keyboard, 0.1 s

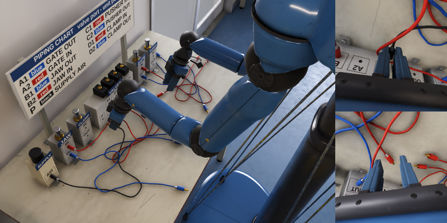R 44 968 988, -32 94 -13, 36 0 -93, 34. L -161 979 776, -29 95 11, -33 0 -94, 12. Base. Camera 1030, 3 76 65, 100 -4 0

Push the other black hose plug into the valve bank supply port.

L> d6 f1 s8 q8 l2 x5
